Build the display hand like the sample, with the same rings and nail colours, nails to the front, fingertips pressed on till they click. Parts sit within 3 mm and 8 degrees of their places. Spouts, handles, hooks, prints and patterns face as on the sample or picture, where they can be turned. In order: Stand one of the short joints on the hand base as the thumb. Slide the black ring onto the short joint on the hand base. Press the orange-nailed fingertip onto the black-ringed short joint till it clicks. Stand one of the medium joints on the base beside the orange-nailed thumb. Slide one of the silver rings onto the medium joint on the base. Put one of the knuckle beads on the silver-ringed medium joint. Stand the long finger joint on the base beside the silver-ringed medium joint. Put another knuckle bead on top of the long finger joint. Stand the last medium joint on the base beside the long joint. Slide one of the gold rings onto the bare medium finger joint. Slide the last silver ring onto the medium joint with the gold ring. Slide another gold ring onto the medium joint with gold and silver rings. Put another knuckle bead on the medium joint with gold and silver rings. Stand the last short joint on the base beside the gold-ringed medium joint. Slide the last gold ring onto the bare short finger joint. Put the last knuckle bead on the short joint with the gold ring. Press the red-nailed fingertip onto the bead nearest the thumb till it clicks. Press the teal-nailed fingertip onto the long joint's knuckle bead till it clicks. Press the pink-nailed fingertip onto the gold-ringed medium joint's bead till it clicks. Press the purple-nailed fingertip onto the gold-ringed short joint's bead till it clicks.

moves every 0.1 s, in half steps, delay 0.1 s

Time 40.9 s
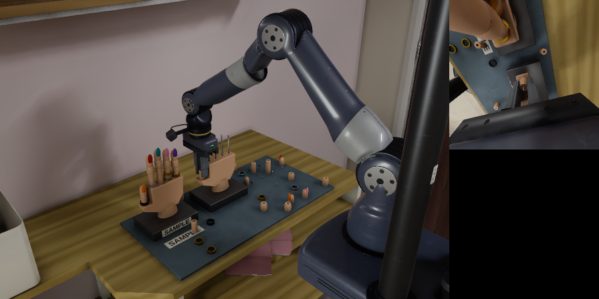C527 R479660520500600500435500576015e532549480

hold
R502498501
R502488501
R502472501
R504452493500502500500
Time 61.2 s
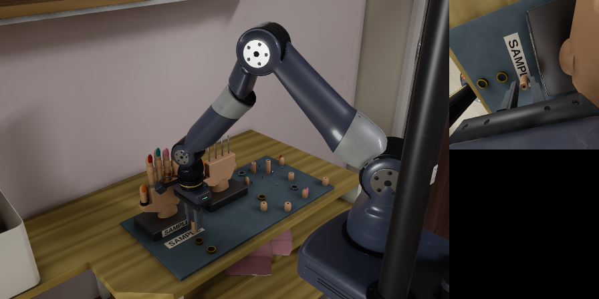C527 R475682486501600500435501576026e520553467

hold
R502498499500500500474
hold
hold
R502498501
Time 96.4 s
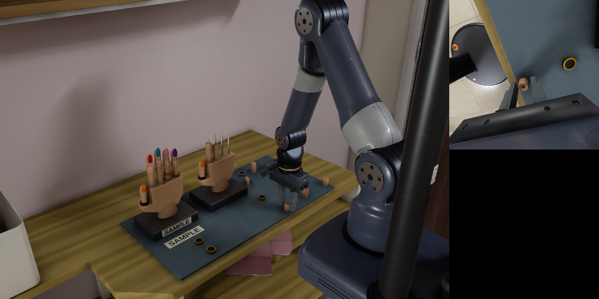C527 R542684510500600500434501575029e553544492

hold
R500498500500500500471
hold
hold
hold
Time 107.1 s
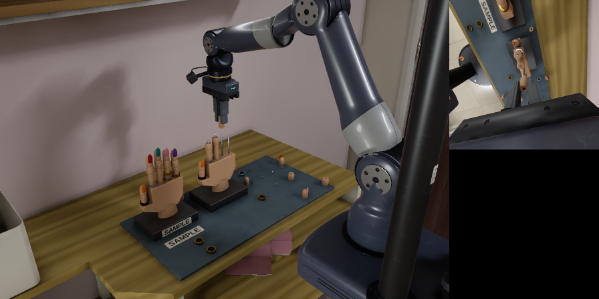C527 R494624534500600500434500575015e550535476

hold
hold
R502518499
R502534499
R502534499
R502526499
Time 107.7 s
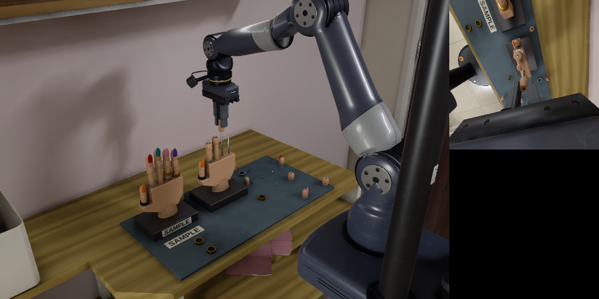C527 R494627533500600500434500575015e549536477

R502530501
R502540501
R502544501
R501544498
R502544499
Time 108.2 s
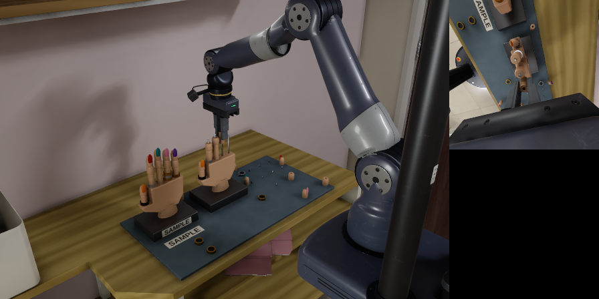C527 R494638534500600500434500575015e546539479

R502542499
R502530501
R501518498
R502506499
hold
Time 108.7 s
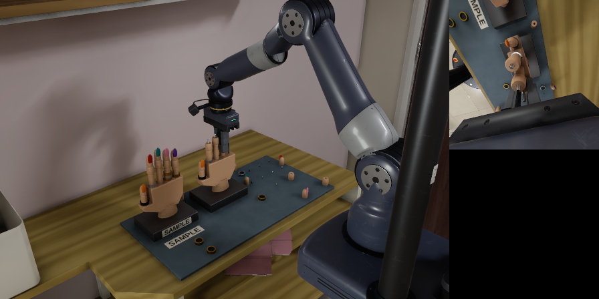C527 R494647533500600500434500575015e544542482

hold
R502500501500500500510
hold
hold
hold
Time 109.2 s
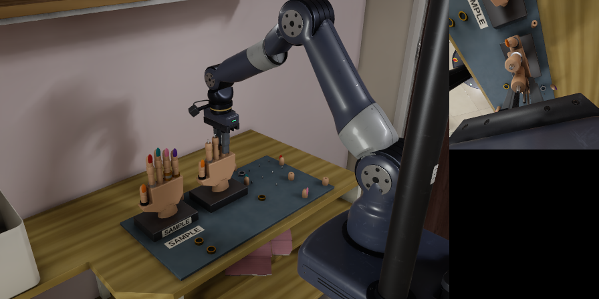C527 R494648533500600500434500575025e544542482

R501486498
R501466498
R502442499
R505418497
R522416495500500500514
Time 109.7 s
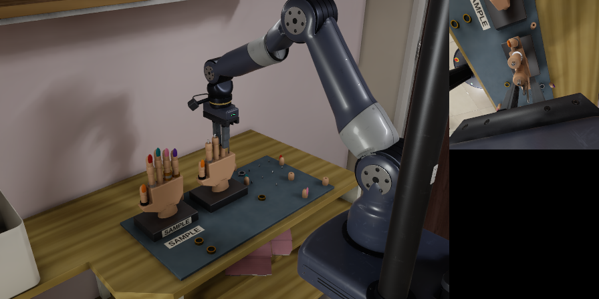C527 R494643533500600500434500575025e545540480

R549440488
R569484481
R575534480
R569570483
R564586484
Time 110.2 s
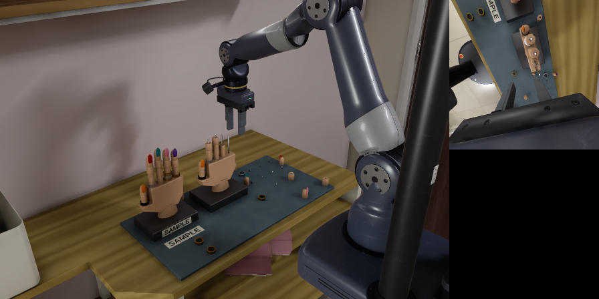C527 R507632530500600500434500575039e555532473

R555592485
R549596488
R538598489
R529600491
R522596493
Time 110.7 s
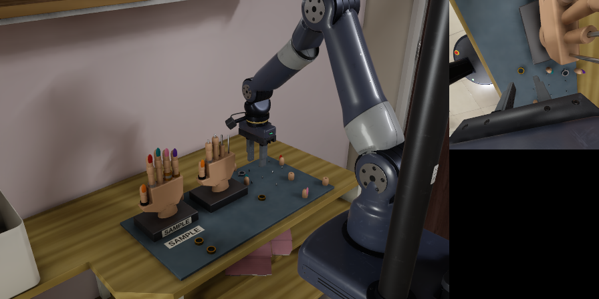C527 R521658526500600500434500575039e555536480

R515586498
R509570498
R502550499
R502530499
hold
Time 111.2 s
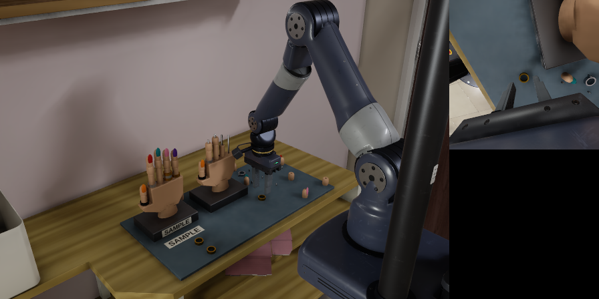C527 R524678525500600500434500575039e548546492

hold
R500498500
hold
R501506498
R502516499
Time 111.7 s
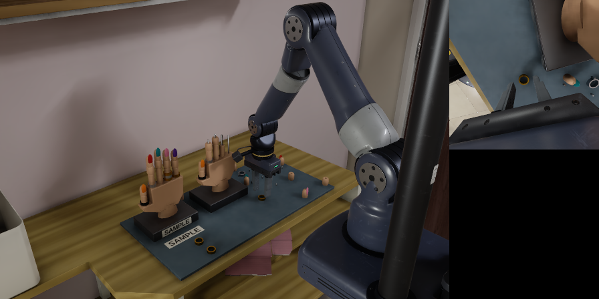C527 R524681525500600500434500575039e548547493

R502522499500500500493
R502520501
R502514501
R500506500
hold
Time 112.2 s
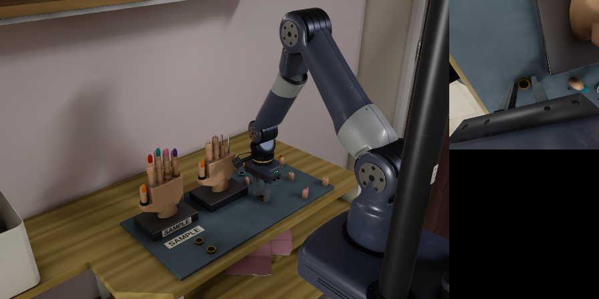C527 R524686525500600500434500575032e546550495

hold
R502498499500500500468
hold
hold
hold
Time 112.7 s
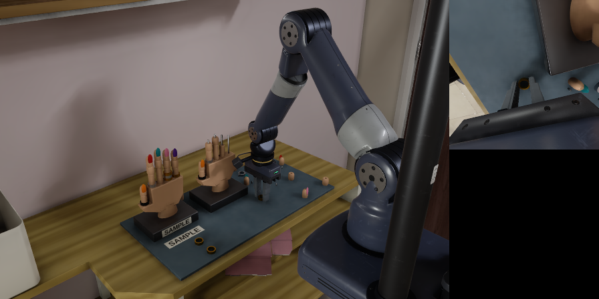C527 R524686525500600500434500575023e546551495

R502490501
R502472501
R501446498499500502500
R499422498497500503500
R494408498495500505500
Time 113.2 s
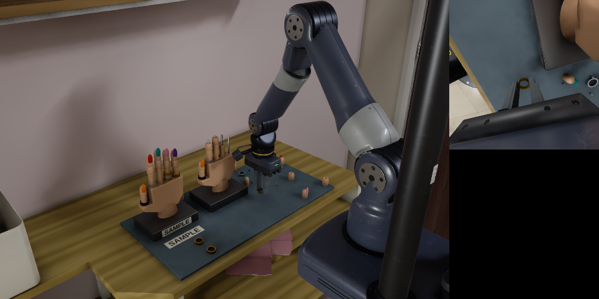C527 R524678525499600500434500575022e548546492

R489400501495500505500
R484396504495500505500
R478396505495500505500
R467400508497500505500
R454406511497500505500
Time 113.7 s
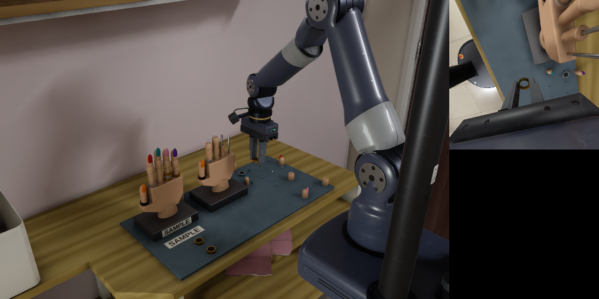C527 R520653526495600495434500575022e557534479

R440418516495500505500
R429430521495500505500
R426448522495500505500
R431462519497500505500
R445482515497500505500
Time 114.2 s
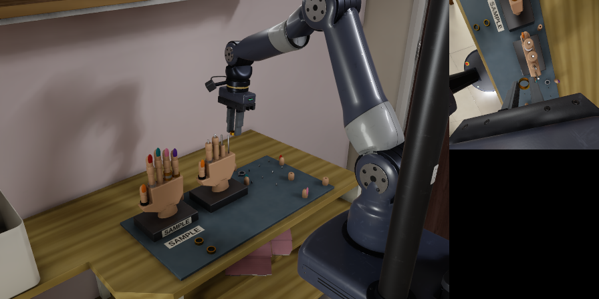C527 R503632531491599491434501575022e555534477

R465502509
R482510506
hold
hold
hold
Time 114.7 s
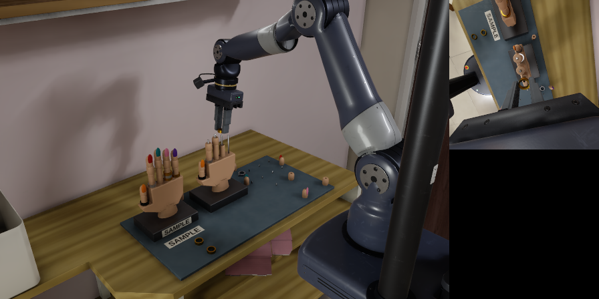C527 R494631534489599490434500575022e550537480

hold
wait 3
R504520501491500512500
R504538501482500520500
R503542503482500522500
R502536501485500519500
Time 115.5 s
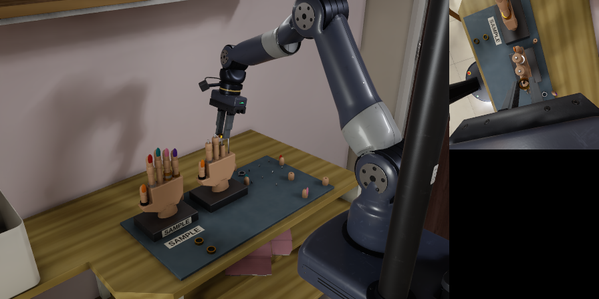C527 R494637534480596481434501575022e551539484

R502524499
R502514499
R499506496509500490500
R497502495518500478500
R499502496520500478500
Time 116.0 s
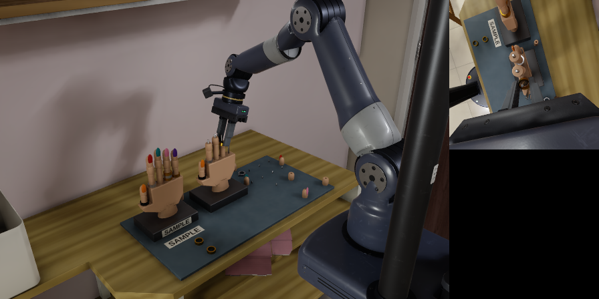C527 R494642534479596481434501575022e551541487

R501504498517500482500
R502506501517500482500
R502510501518500478500
R504526499515500483500
R502542499508500492500
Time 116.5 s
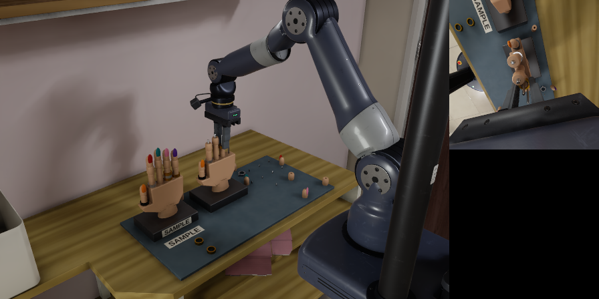C527 R494644533496600496434501575022e546541482

R502536501503500497500
R502520501
hold
hold
hold
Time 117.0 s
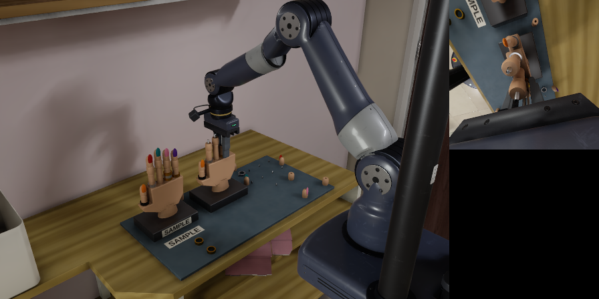C527 R494651533501600500434500575022e543543483

R502500499500500500510
hold
hold
R500498500
R500494500
R502476499
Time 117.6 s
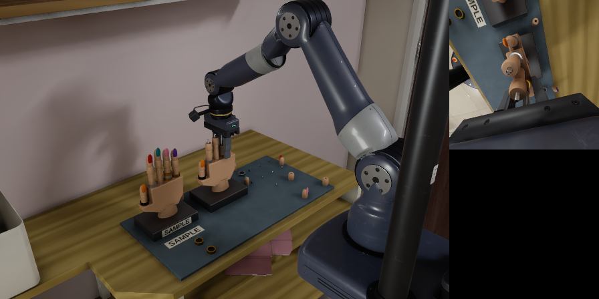C527 R494651533501600500434501575032e542544483

R502452499
R504426501
R508412510500496500507
R524428541500488500500
R543456573500482500500
